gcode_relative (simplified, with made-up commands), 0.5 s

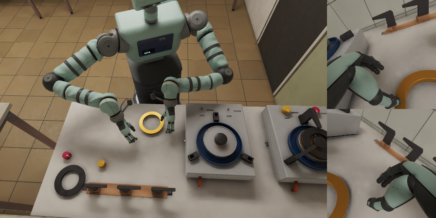R 505 -229 830, 4 36 -93, 99 -10 0, 35, tips 13 16 105, 18 63 106, 4 63 105. L 505 -71 830, 4 -36 -93, -99 -10 0, 61, tips 13 -2 104, 18 -76 105, 3 -76 105. Base. Camera 908 -170 1673, -50 12 -85, 29 96 -4

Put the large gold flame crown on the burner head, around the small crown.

T1 G91 G1 X0.1 Y1.1 Z-0.3 A0.0 B-0.1 C0.0 S35.0
T2 G91 G1 X-0.1 Y0.8 Z-0.1
M100 (base) -58.9 22.6 -0.1
